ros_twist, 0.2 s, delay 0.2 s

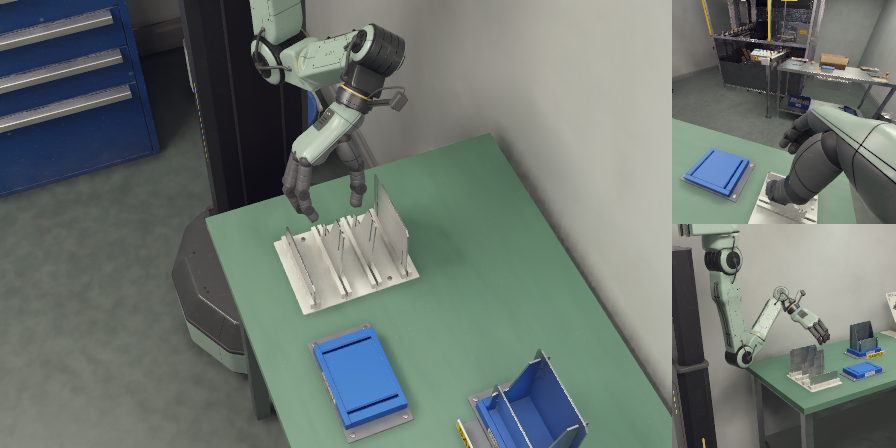R 501 -36 228, 50 -2 -86, -2 -100 1, 58, tips 20 17 149, 27 95 150, 5 94 150, -16 95 145. Camera 1342 -367 1442, -54 22 -82, 36 93 1

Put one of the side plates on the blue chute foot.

twist: {linear: {x: -0.005, y: 0.007, z: -0.004}, angular: {x: 0.02, y: 0.01, z: 0.02}}
gripper: {position: 0.031}
thumb: {thumb_x: 0.000, thumb_y: 0.032, thumb_z: 0.000}
index: {index_x: 0.000, index_y: -0.016, index_z: 0.000}
middle: {middle_x: 0.000, middle_y: -0.005, middle_z: 0.000}
ring: {ring_x: 0.000, ring_y: -0.005, ring_z: 0.000}
